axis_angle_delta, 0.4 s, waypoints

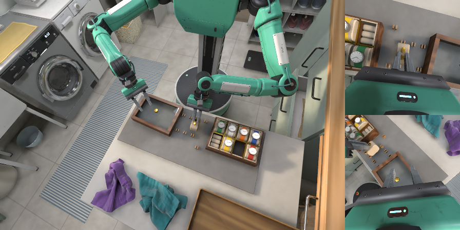R 664 -110 197, 33 53 -78, 85 -53 0, 43. L 607 129 101, 53 2 -85, 4 -100 0, 11. Camera 945 240 884, -36 -27 -89, -39 91 -12

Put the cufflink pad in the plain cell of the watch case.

right position: 0.0 0.0 0.0
left position: 1.0 5.4 6.1; rotation: -0.10 0.75 -0.66 0.4; gripper: 0.9
